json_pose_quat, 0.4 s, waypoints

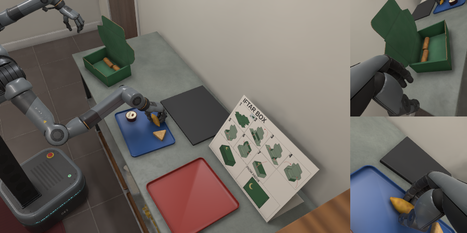R 521 -570 26, -1 -1 -100, 94 -35 0, 24, tips 17 25 124, 25 66 125, 6 66 125, -14 64 121. L 597 187 180, 0 -1 -100, -53 85 -1, 36, tips 17 -21 123, 26 -73 125, 6 -73 124, -15 -73 121. Base. Camera -158 -1345 1128, 50 47 -73, 69 -73 0
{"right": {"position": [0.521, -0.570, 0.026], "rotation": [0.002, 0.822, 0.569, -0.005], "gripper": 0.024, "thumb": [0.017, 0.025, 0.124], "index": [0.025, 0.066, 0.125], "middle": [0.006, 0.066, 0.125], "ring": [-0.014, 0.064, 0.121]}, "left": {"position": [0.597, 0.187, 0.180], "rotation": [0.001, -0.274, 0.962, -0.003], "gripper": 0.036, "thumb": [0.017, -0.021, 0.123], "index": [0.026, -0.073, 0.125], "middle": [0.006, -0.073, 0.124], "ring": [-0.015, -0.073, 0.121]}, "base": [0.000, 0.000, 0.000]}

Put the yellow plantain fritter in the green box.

{"right": {"position": [0.523, -0.555, 0.098], "rotation": [0.002, 0.810, 0.587, -0.005], "gripper": 0.010, "thumb": [0.017, 0.034, 0.122], "index": [0.025, 0.061, 0.124], "middle": [0.006, 0.064, 0.124], "ring": [-0.014, 0.063, 0.121]}, "left": {"gripper": 0.035, "middle": [0.006, -0.072, 0.124]}}
